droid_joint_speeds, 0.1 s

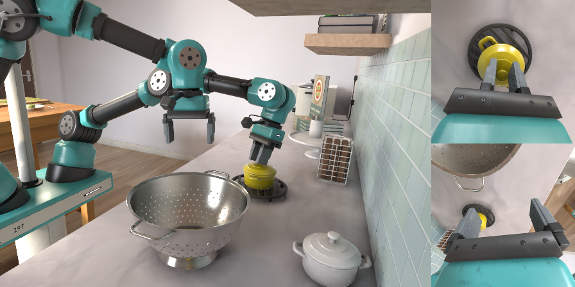R joints -30 39 82 -23 67 -64, 655 -20 196, 8 -2 -100, -97 -24 -7, 94. L joints -9 61 38 -4 93 61, 787 179 104, -19 -24 -95, -77 64 -1, 26. Camera 971 -619 377, -37 89 -28, 92 39 5

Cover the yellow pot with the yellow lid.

[0.00, 0.00, 0.00, 0.00, 0.00, 0.00, 0.00, 0.00, 0.00, 0.00, 0.00, 0.00, 0.00, 0.60]
